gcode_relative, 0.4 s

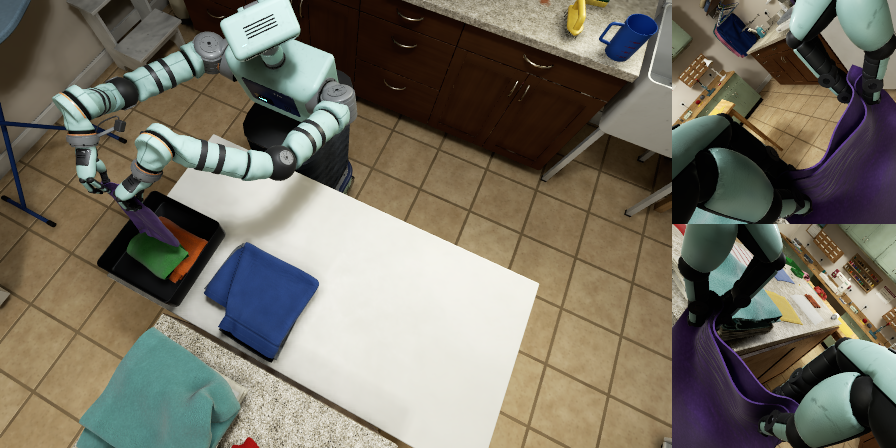R 662 -150 1155, 14 12 -98, 92 34 18, 0, tips 13 33 104, 18 43 105, 3 40 106. L 663 -56 1157, 14 -13 -98, -93 33 -18, 0, tips 13 -31 106, 18 -41 105, 3 -38 105. Base. Camera 798 556 2014, -34 -16 -93, -45 89 1

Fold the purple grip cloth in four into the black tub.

T2 G91 G1 X0.0 Y0.1 Z-0.1
